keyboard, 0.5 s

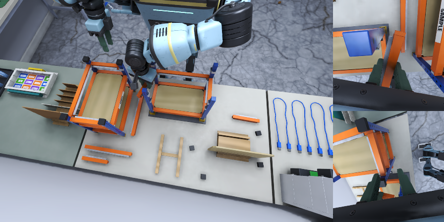R -277 506 490, -5 98 -20, 16 21 97, 39. L -124 622 359, 0 100 0, -89 0 45, 25. Base. Camera 834, -4 94 34, 100 5 0

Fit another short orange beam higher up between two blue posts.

L> x25
